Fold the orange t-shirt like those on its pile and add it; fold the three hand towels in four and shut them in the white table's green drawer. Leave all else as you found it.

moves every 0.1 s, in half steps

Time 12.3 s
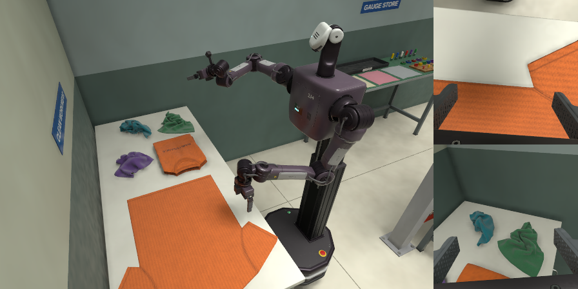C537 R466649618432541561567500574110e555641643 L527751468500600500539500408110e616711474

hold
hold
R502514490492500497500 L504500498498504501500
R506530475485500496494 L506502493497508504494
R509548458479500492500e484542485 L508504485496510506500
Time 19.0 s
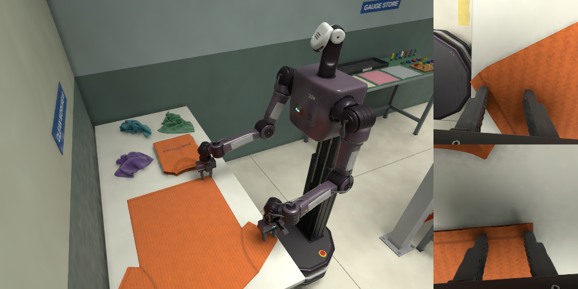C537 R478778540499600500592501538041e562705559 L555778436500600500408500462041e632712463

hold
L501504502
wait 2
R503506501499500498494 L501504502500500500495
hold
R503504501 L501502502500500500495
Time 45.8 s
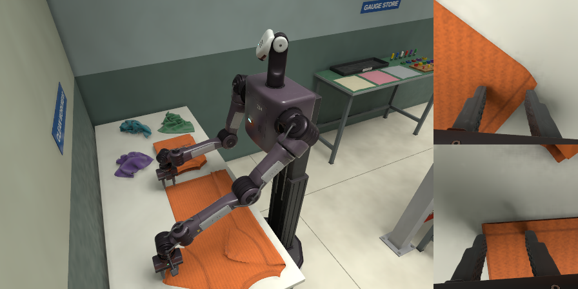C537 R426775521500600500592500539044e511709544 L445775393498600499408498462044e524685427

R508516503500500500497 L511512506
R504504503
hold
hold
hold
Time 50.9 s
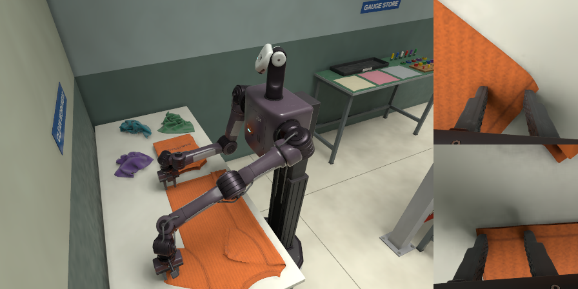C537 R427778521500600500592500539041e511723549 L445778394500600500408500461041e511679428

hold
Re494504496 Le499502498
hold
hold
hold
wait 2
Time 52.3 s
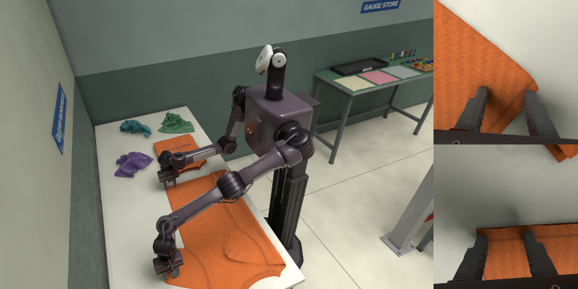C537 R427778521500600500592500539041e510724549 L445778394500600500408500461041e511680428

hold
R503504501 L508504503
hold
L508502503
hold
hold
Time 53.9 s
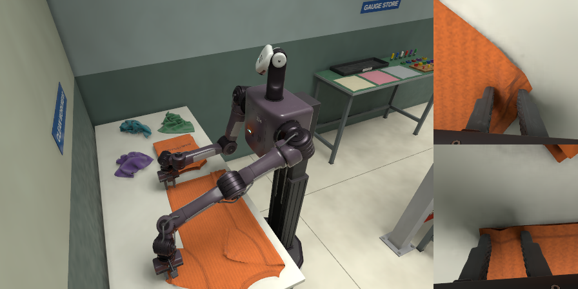C537 R427778521500600500592500539034e510724549 L445778393500600499408500461026e511680428

R503506501500500500503
hold
R503504501500500500496 L509502505500500500494
R505504502
R508504503500502500490 L511502506500500500490
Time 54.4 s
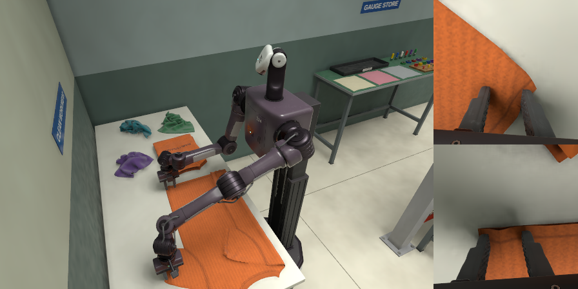C537 R427778521500600500592500539033e510724549 L445778393500600499408500461036e510680428

R509504505500502500490 L514502507502500499490
R509504505500500500492 L515502508502500499490
R509506505 L516502506500500500490
R508506503500500500494 L514502507500500500490
R509504505 L515502508500500500490
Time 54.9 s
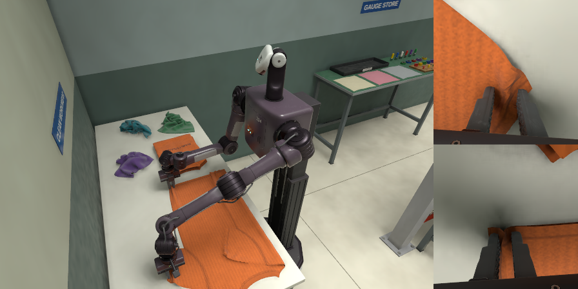C537 R428778522500600500592500538013e512724550 L447778394499600500408499461026e511680428

R509506505500500500494 L515502508499500498490
R509506505500500500494 L514502507501500497492
R509506505 L514502507502500499492
R511506504 L516502506500500500492
R511504504 L515502508500500500495
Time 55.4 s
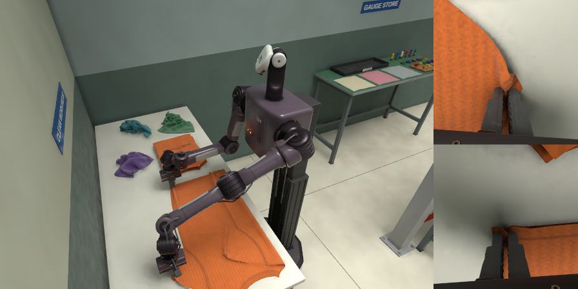C537 R430778522500600500592501538005e513725551 L448778395499600500408499461006e510682431

hold
R504506505
hold
hold
hold
hold
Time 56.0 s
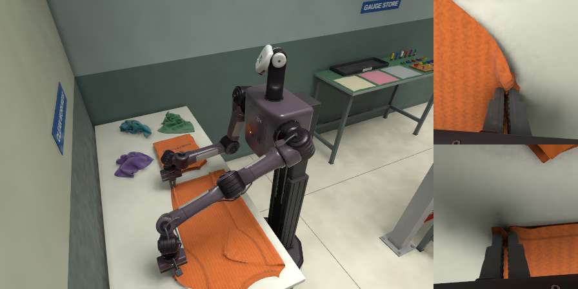C537 R431778522500600500592500538005e514725551 L449778395499600500408499461004e510683432

L508502503500500500490e502506499
Le504518509
Le508528516
Le511530515
Le516532510
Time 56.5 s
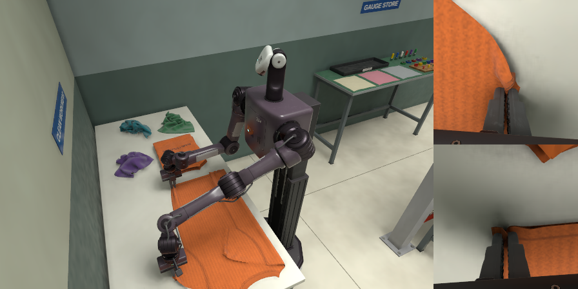C537 R430778522500600500592500538005e513725552 L449778395499600500408499462003e512689437

Le519534507
L505502502e521534503
Le524534500
Le525534497
L504502503e527532496
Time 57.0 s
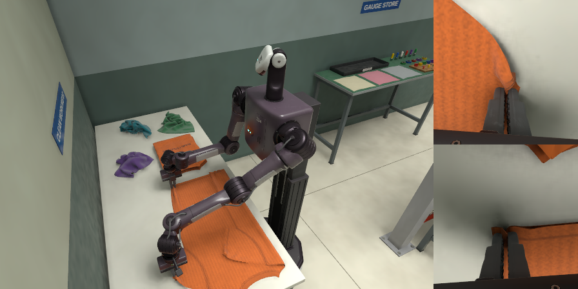C537 R431778522500600500592500538005e513725551 L449778395500600500408500462003e518699439

Le526530494
Le525526493
Le524524491
Le524520489
Le522516490
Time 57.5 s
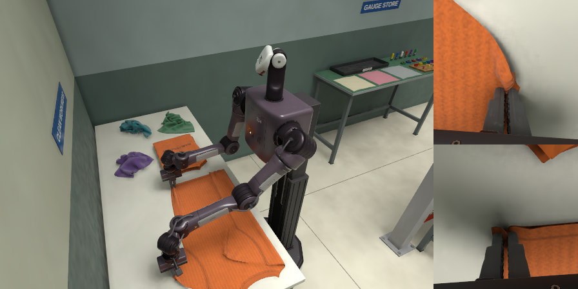C537 R431778522500600500592500538005e513725552 L449778395500600499408500462003e526706437

Le519514489
L504502503e516510488
Le514506487
hold
Le505500487
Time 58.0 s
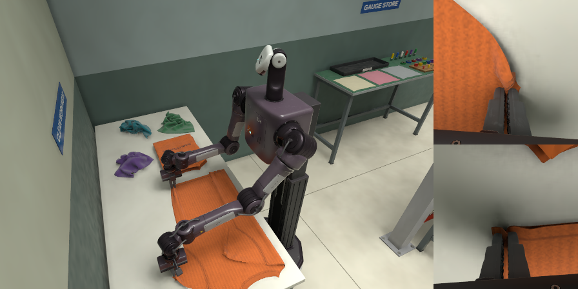C537 R431778522500600500592500538005e513725551 L449778395500600499408500462003e530710434

Re505502497
hold
Re510502498
hold
hold
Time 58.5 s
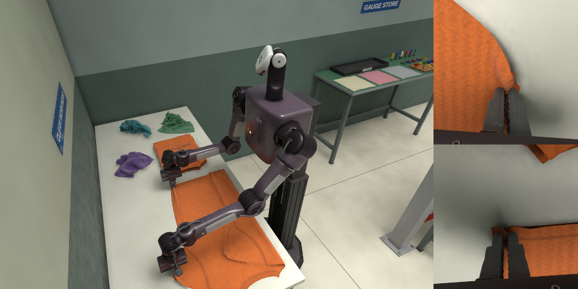C537 R431778523500600500592500538005e516726552 L449778395500600500408500462003e531710433

Re506502495
hold
hold
R504500503 L509490505
R506496504 L516474506
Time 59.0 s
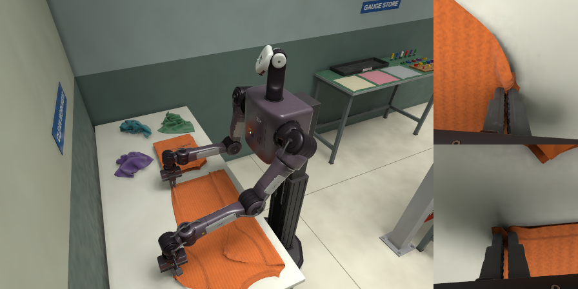C537 R431778523500600500592500538005e517726552 L450777396500600500408500462003e532711433

R509488505e503500492 L524456509502500499500
R511482506500500500500 L531444514
R511478506 L534442515499500503500
R511478504499500503500 L533442513496500506500
R511480506497500504500 L533444513495500509500
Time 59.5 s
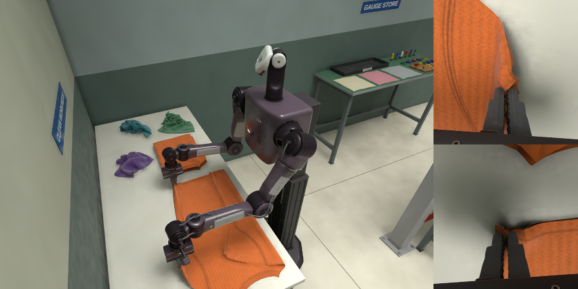C537 R433773524499600500592501538005e520727551 L457763399497600499408497462003e541718437

R513480505497500504500 L535446514497500508500
R511480506 L538446515497500508500
R514482507499500503500 L538448515497500508500
R516484506498500505500 L542454518497500508500
R516486506498500505500 L544456519497500508500
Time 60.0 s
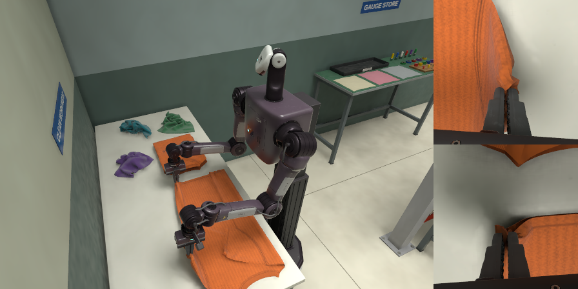C537 R436769525496600498592505538005e525727551 L467749403489599495408488462003e552723441

R517488508498500505500 L550460521498500505500
R519490507497500508500 L554466521499500503500
R519492509496500511500 L555470523499500503500
R519494509496500511500 L556472525498500505500e546510509
R519494509495500509500 L558478526498500505500
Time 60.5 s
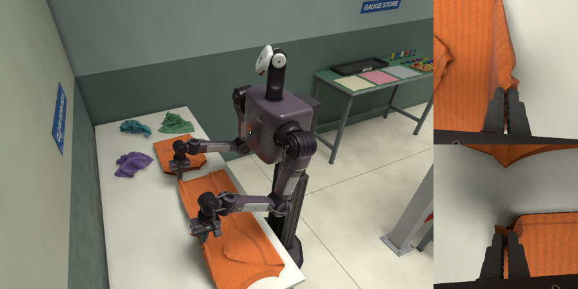C537 R441766527488599495592513538005e534728553 L482740409484598493409483463003e564727445

R522494510495500509500 L560482525499500503500
R522496510496500511500 L560488525499500503500
R519498509496500511500 L560496525
R519502509494500511500 L561506527
R519504509494500511500 L560516525501500497500
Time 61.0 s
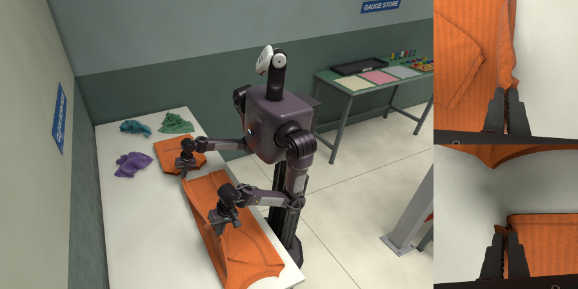C537 R446766529478597491590524537005e545727555 L498738416482598492409480463003e581728452

R519506509496500511500 L560522525
R519506509496500511500 L558528524501500497500
R519508509496500511500 L555532523
R519510507494500511500 L553534524501500497500
R517508508494500511500 L553536524503500496500
